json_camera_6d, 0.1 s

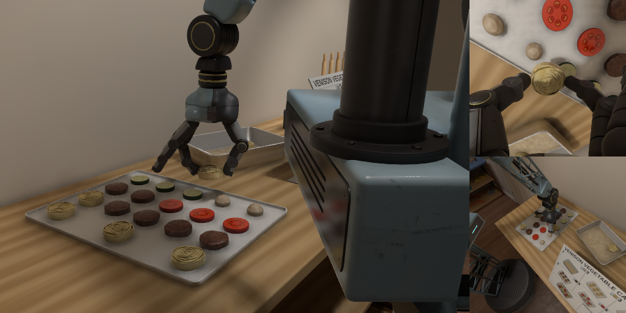R -52 20 960, -3 95 30, -100 -4 0, 52, tips 0 -39 176, 30 113 166, 0 37 178, -30 113 166. Camera 398, 2 -95 -31
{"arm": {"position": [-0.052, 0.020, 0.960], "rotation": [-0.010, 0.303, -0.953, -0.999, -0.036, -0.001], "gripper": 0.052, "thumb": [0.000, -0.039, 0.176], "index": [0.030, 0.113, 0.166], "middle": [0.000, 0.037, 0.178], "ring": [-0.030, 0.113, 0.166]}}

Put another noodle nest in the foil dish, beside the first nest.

{"arm": {"position": [-0.031, 0.002, 1.009], "rotation": [-0.018, 0.310, -0.951, -0.999, -0.032, 0.009], "gripper": 0.037, "thumb": [0.000, -0.036, 0.175], "index": [0.030, 0.113, 0.166], "middle": [0.000, 0.032, 0.177], "ring": [-0.030, 0.113, 0.166]}}
